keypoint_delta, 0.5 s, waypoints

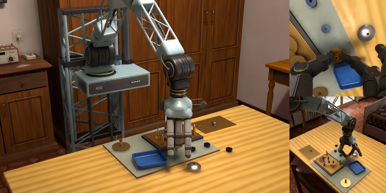R 114 624 1200, 0 100 0, -1 0 -100, 17, tips 0 -21 176, 30 95 176, 0 19 179, -30 99 175. Camera 699, 0 35 94, 100 1 0

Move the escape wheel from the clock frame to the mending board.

R500521501500500483501499513t500507497i500500500m500487495r500500500
